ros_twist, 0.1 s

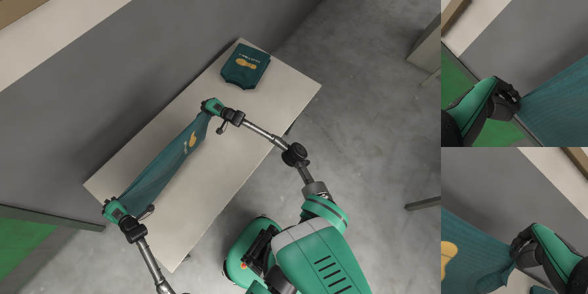R 761 -305 1174, 54 0 -84, 84 0 54, 0, tips 15 44 122, 19 58 125, 5 58 125, -12 53 122, -28 55 109. L 761 305 1172, 54 0 -84, -84 0 -54, 1, tips 18 -42 123, 25 -59 126, 3 -58 126, -13 -52 122, -28 -54 109. Base. Camera 285 169 2248, 24 -31 -92, -78 -62 0

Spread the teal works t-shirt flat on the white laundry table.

right_twist: {linear: {x: 0.004, y: 0.000, z: 0.073}, angular: {x: 0.01, y: -0.15, z: 0.00}}
right_gripper: {position: 0.000}
right_thumb: {thumb_x: 0.000, thumb_y: 0.000, thumb_z: 0.000}
right_index: {index_x: 0.000, index_y: 0.000, index_z: 0.000}
right_middle: {middle_x: 0.000, middle_y: 0.000, middle_z: 0.000}
right_ring: {ring_x: 0.000, ring_y: 0.000, ring_z: 0.000}
right_little: {little_x: 0.000, little_y: 0.000, little_z: 0.000}
left_twist: {linear: {x: 0.004, y: 0.001, z: 0.073}, angular: {x: 0.01, y: -0.15, z: 0.00}}
left_gripper: {position: 0.000}
left_thumb: {thumb_x: 0.000, thumb_y: 0.000, thumb_z: 0.000}
left_index: {index_x: 0.000, index_y: 0.000, index_z: 0.000}
left_middle: {middle_x: 0.000, middle_y: 0.000, middle_z: 0.000}
left_ring: {ring_x: 0.000, ring_y: 0.000, ring_z: 0.000}
left_little: {little_x: 0.000, little_y: 0.000, little_z: 0.000}
cmd_vel: {linear: {x: 0.000, y: 0.000}, angular: {z: 0.00}}
